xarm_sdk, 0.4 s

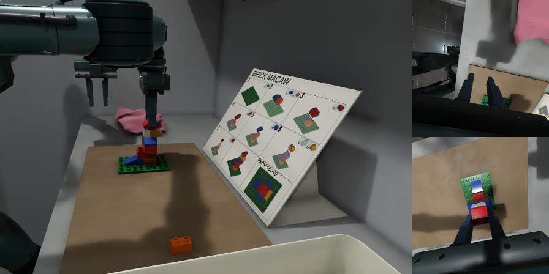R 437 67 137, 0 0 -100, 0 100 0, 31. L 306 248 144, 1 1 -100, 100 0 1, 28. Base. Camera 349 -644 327, 30 90 -31, 95 -30 6
right.set_servo_cartesian([437.1, 67.4, 136.7, 179.8, -0.1, 179.8])
right.set_gripper_position(237)
left.set_servo_cartesian([306.4, 248.2, 143.5, 179.6, -0.4, 90.3])
left.set_gripper_position(213)
base.move(0.0, 0.0, 0.0)

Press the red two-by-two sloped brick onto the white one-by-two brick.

right.set_servo_cartesian([438.0, 70.0, 129.5, 179.9, -0.1, 179.8])
right.set_gripper_position(0)
left.set_servo_cartesian([306.6, 248.2, 143.4, 179.6, -0.4, 90.3])
base.move(0.1, 0.0, 0.0)
